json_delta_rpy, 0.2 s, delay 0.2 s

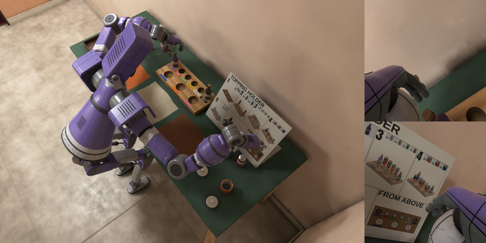R 436 -607 188, 0 0 -100, 92 -39 0, 96, tips 15 -12 123, 21 106 124, 4 106 125, -13 107 122. L 565 133 146, 0 0 -100, -100 0 0, 64, tips 15 -7 124, 24 -86 125, 7 -86 126, -10 -40 66. Base. Camera -140 -892 1367, 31 42 -85, 80 -60 -1

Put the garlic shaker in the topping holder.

{"left": {"position": {"x": -6.1, "y": 16.2, "z": 14.0}, "rotation": {"roll": 0.0, "pitch": -0.1, "yaw": 3.0}}}
